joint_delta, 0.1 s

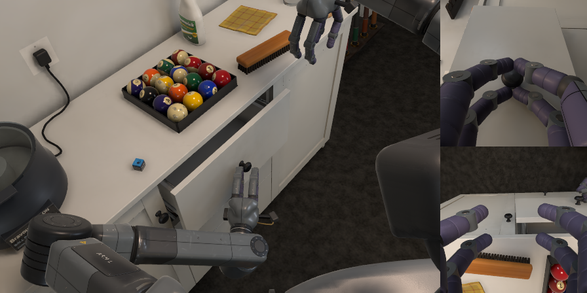R joints 107 8 -97 48 106 -98 -95, 792 -59 373, 0 0 -100, -71 71 0, 64, tips 22 -42 176, 22 41 176, -22 41 176, -22 -41 176. L joints 71 54 -122 122 131 74 -58, 617 145 82, 98 -19 0, 0 0 -100, 0, tips 22 8 175, 22 -8 176, -22 -10 176, -22 8 175. Torso joints 432. Camera -28 173 952, 66 4 -75, -5 -99 -10

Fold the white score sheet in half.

R499500501498500500498501t500500500i500500500m500500500r500500500 L469459507530497548454500t500498499i500503499m500507498r500495499
